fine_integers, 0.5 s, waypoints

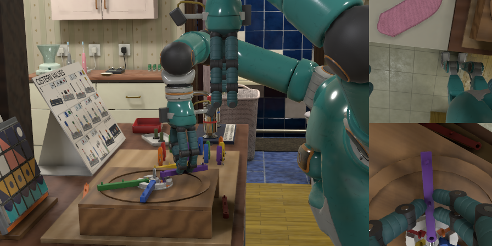R 431 -14 110, -3 3 -100, -43 90 4, 6, tips 0 -13 145, 12 10 146, -12 10 146. L 344 296 324, 0 0 -100, 0 -100 0, 126, tips 0 75 145, 12 -74 147, -12 -74 147. Base. Camera 353 1223 466, 6 -98 -20, -100 -6 -2
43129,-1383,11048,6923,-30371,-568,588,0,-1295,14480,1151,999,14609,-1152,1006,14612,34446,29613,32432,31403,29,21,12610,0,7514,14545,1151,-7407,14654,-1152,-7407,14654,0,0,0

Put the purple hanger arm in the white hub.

43021,-1158,9757,6356,-30541,-559,0,0,-129,13968,1152,95,14222,-1152,104,14227,34449,29615,32429,31402,29,20,12610,0,7514,14545,1152,-7407,14654,-1151,-7407,14654,-3,-1,1
